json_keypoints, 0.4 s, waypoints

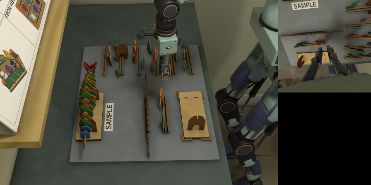R 491 149 151, 0 1 -100, 10 -100 -1, 20. Base. Camera 672 1150 1097, -6 -69 -72, -99 10 -1
{"arm": {"points": [491.0, 148.5, 271.5, 489.0, 169.3, 151.6, 492.9, 129.6, 151.3]}, "base": [0.0, 0.0, 0.000]}

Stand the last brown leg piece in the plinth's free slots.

{"arm": {"points": [563.0, 20.6, 279.5, 558.7, 40.4, 159.5, 568.3, 1.6, 159.4]}}
